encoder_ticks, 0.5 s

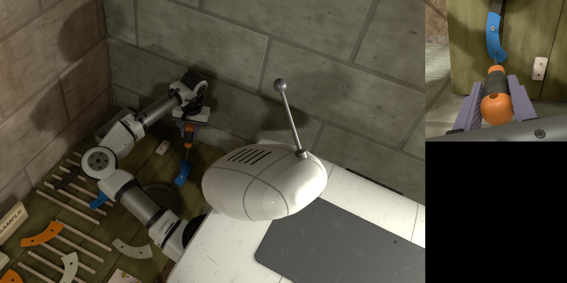R joints 1 101 77 103 -103 -100 -37, 523 -388 183, 1 1 -100, 94 35 1, 30. Torso joints 583. Base. Camera 84 434 1237, 26 -60 -76, -87 -49 9
2061,3196,2929,3225,873,910,1623,30,583,0,0,2048

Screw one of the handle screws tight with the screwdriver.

2059,3195,2931,3232,876,916,2382,21,583,0,0,2048
